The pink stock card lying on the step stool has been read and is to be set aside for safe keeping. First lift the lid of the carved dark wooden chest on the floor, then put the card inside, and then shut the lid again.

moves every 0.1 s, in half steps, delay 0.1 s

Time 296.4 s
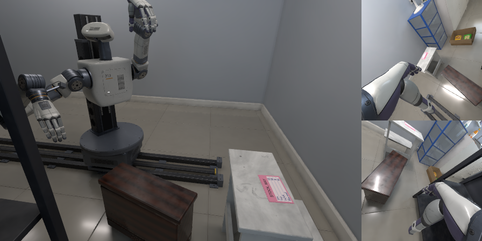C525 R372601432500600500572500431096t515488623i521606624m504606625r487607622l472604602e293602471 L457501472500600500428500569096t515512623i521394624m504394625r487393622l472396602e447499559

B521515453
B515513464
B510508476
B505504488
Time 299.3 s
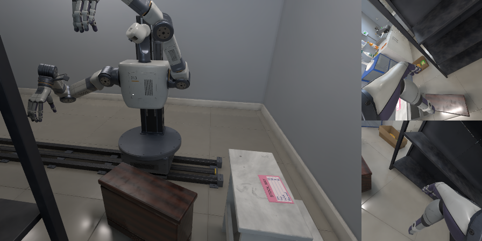C525 R335601478500600500494500400096t515488623i521606624m504606625r487607622l472604602e315602565 L420501438500600500506500600096t515512623i521394624m504394625r487393622l472396602e480499499

L503526493496502501500e540498484
L504554489490504503500e578502464
L510584482484506504500e604510452
L511598480481508507500
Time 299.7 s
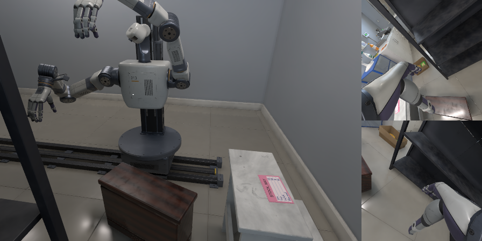C525 R335601478500600500494500400096t515488623i521606624m504606625r487607622l472604602e315602565 L421511435498600494509506599096t515512623i521394624m504394625r487393622l472396602e493500494

L509610480479508507500
L511616480479510507500
L512618482481510505500e568522478
L516618486481510505500e558522483
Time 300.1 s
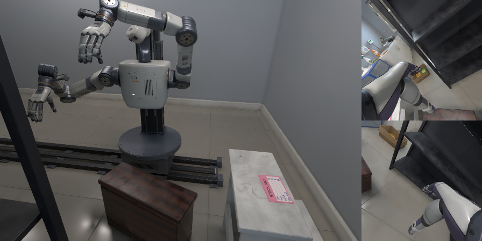C525 R335601478500600500494500400096t515488623i521606624m504606625r487607622l472604602e315602565 L423530431493598481513520597096t515512623i521394624m504394625r487393622l472396602e506503488

L519618491479508505500e554522484
L524618497479508505500e548526483
L527616504481508505500e544528481
L530618512481510507500e542534480
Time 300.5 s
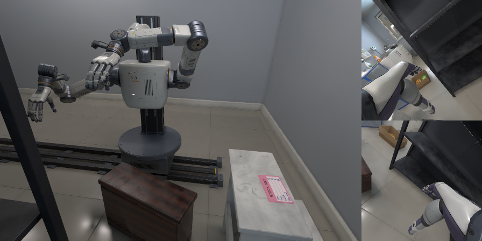C525 R335601478500600500494500400096t515488623i521606624m504606625r487607622l472604602e315602565 L427556429488593466519536592096t515512623i521394624m504394625r487393622l472396602e519509484

L535616515479510507500e537538474
L537616517479508505500e532548467
L537614517479508505500e524558460
L535614515481508507500e520570457
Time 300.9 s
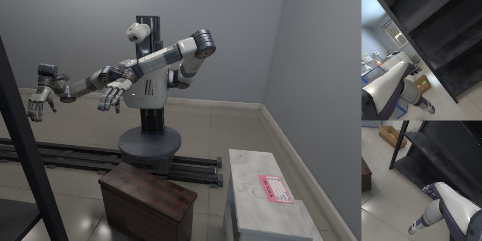C525 R335601478500600500494500400096t515488623i521606624m504606625r487607622l472604602e315602565 L433576432482588455522548585096t515512623i521394624m504394625r487393622l472396602e525515480

L533606515481508507500e516574457
L531600516482508505500r500501500e512576460
L531592518482508505500e509572466
L531584518484506504500t500497501i500503501m500503500r500503500l500502501e518588469
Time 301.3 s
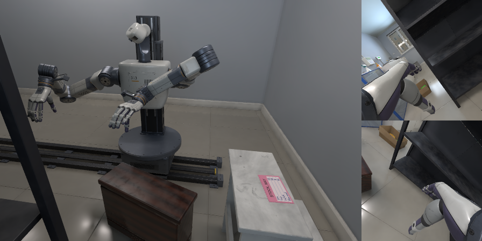C525 R335601478500600500494500400096t515488623i521606624m504606625r487607622l472604602e315602565 L440597435476580446524559577096t515512623i521394624m504394625r487394622l472396602e528530471

L529582522484506504500t500493502m500502500e532610471
L532582524484506504500t500497501m500503500r500503500e547630479
L534578527484506504500t500494501i500505501m500503500r500503500l500502501e553628492
L537576529486506504500t500485503i500510503m500506501r500506500l500504502e556630510
